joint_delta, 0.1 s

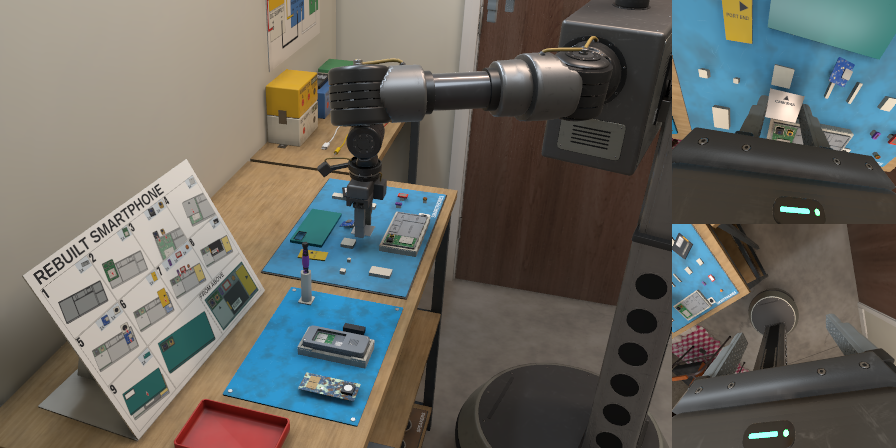R joints 170 17 -147 126 -31 50 -173, 376 -204 1234, 0 0 -100, 0 -100 0, 110. L joints 93 46 -114 115 -69 -7 -9, 451 318 873, 0 0 -100, 25 -97 0, 44. Torso joints 756. Camera -197 1481 1644, 45 -74 -50, -85 -53 0

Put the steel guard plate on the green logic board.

R500500500499500501500500 L502496488591496468588496
